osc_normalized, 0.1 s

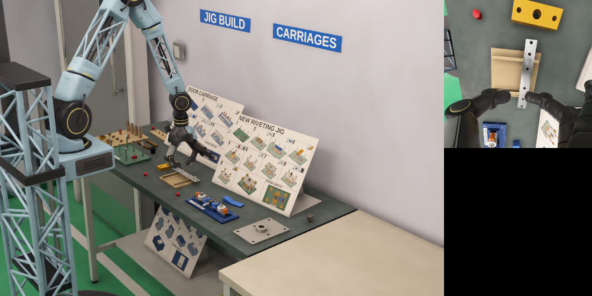R 531 -31 69, 1 -2 -100, 100 1 1, 24, tips 0 -25 158, 30 124 157, 0 23 160, -30 125 156. Base. Camera -752 -1840 1011, 59 72 -36, 77 -64 0

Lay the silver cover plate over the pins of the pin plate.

[0.030, 0.026, -0.051, 0.006, 0.003, -0.016, 0.69, 0.000, 0.000, 0.000, 0.000, 0.000, 0.000, 0.000, 0.000, 0.000, 0.000, 0.000, 0.000, 0.000, 0.000, 0.000]
